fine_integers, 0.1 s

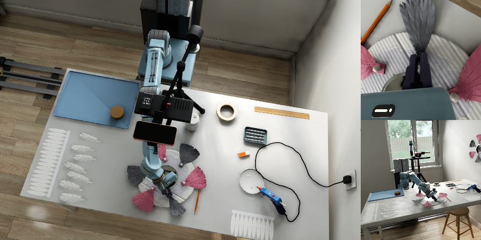R 865 218 26, 51 54 -67, 73 -69 -1, 7. Base. Camera 1147 266 1617, -40 -4 -92, -18 98 4
86518,21776,2550,-23949,-10319,-10584,652,0,0,0

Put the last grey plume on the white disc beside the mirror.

86507,21679,2354,-23960,-10325,-10574,621,-3,-22,0
